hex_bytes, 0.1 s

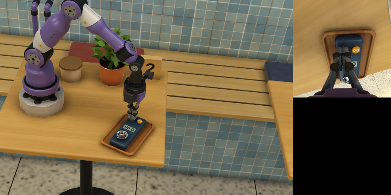R 41 1064 1207, 0 100 0, 89 0 -46, 0. Camera 1108, 5 63 77, 100 -8 0

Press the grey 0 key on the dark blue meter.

800800804800800800FFF
